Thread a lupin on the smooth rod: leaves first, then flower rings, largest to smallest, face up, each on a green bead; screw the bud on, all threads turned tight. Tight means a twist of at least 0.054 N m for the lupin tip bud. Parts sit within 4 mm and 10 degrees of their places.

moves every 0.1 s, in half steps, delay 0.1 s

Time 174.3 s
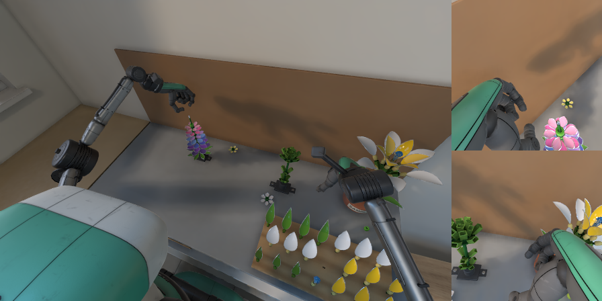C550 R563639325480596521571500570034t515510624i515576626m506543574r490541566l479540559e560614214 L447627414522595478431500428012t518472606i517434608m506457574r490460566l479461560e371614347

R557550430500522500500t500511500i500495500
R562548434501522502500t500501500i500499500
R569544439500522503500t500502500i500493499m500500499r500500499
R574542442500522500500i500498500m501500500r500499500
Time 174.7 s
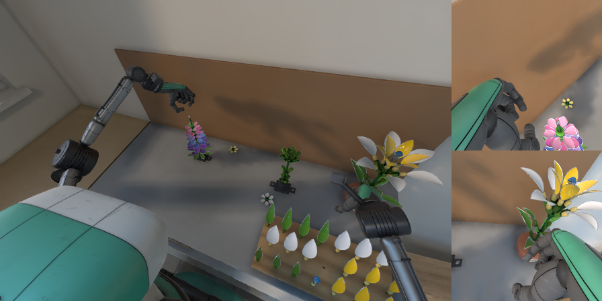C550 R573648313482595524580500560025t515518624i515572626m506543574r490541566l479540559e556614203 L447627414522595479431500428012t518472606i517434608m506457574r490460566l479461560e371614347

R579542451500520500500t500505500e486504470 L500500500
R582544458500518500500t500503500i500499500
R584544470500514500500t500508499i500493499m499500498r500501498l500500499
R584550480499512498500t500501500i500499500m499500500r500501500l500499500
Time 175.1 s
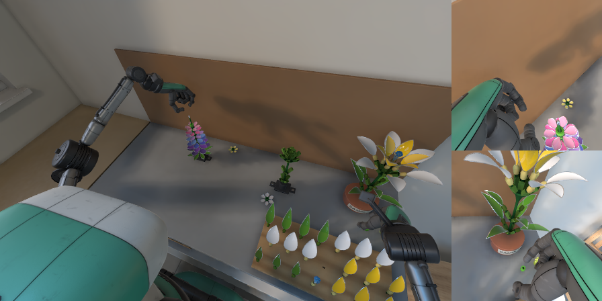C550 R592658302485595527588500547018t515523624i515568625m507543574r490540566l479540559e552614196 L447628414522595479431500428012t518472606i517434608m506457574r490460566l479461560e371615347

R580556494499508498500t500501500i500503500
R575562506496504498500t500498500r500500501l500500501
R564568515496500498500t500499500
R552572519496496495500
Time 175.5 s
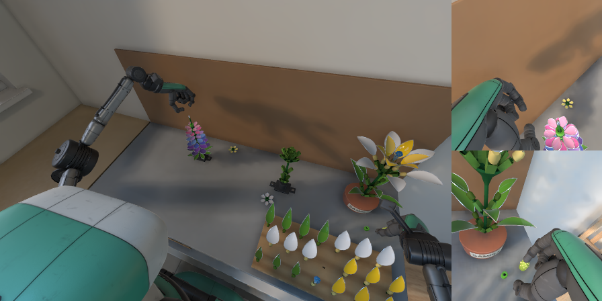C550 R606669302486596525590501544019t515523624i516570625m506543574r490540566l479539559e555615200 L447627414522595479431500428012t518472606i517434608m506457574r490460566l479461560e371615347

R536562519497496497500
R521546516497496497500
R510524510
hold
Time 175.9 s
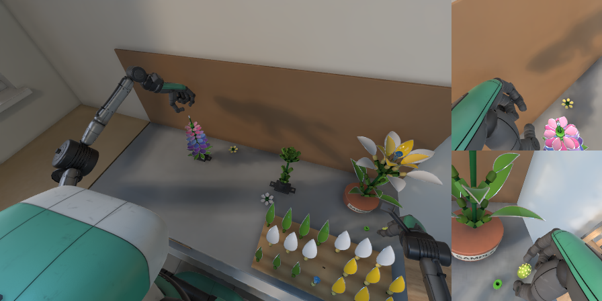C550 R613681305487597523588501547020t515523624i516571625m506543574r490540566l479539560e558617208 L447628414522595479431500428012t518472606i517434608m506457574r490460566l479461560e371615347

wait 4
R498498501
hold
hold
hold
R512500498
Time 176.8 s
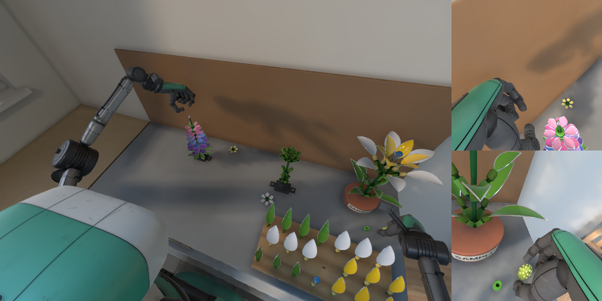C550 R613681306488597523588500547020t515523624i516571625m506543574r490540566l479539560e558617209 L447628414522595479431500428012t518472606i517434608m506457574r490460566l479461560e371615347

R522500498
R520508496
R510518497
R503522497
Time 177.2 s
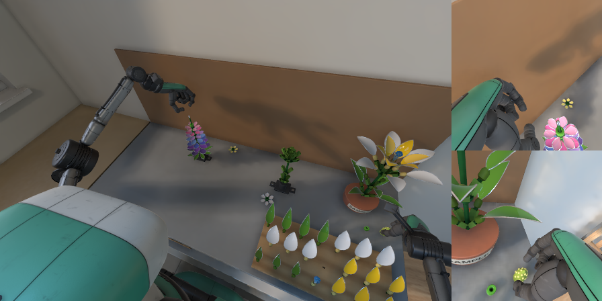C550 R616682305488597523588500547020t515523624i516571625m506543574r490540566l479539560e559618210 L447628414522595479431500428012t518472606i517434608m506457574r490460566l479461560e371615347

R500518500
R500512500
hold
hold
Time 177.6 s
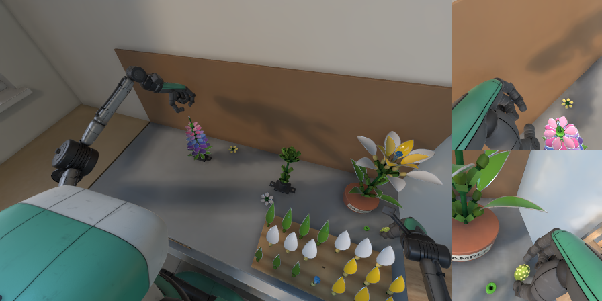C550 R616685305488597523588500547020t515523624i516571625m506543574r490540566l479539560e559618211 L447628414522595479431500428012t518472606i517434608m506457574r490460566l479461560e371615347

Rt500503500i499498500
Rt500505500i499496500
hold
Rt500504500i500495500
Rt500504500i500495500
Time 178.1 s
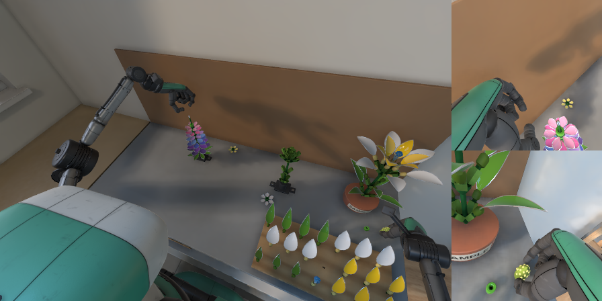C550 R616685305488597523588500547013t515527624i515568625m506543574r490540566l479539560e559618211 L447628414522595479431500428012t518472606i517434608m506457574r490460566l479461560e371615347

Ri501495500
Rt500503500i501495500
Rt500501500i500498500
Rt500507498i500493498m500500499r500500499l500500499
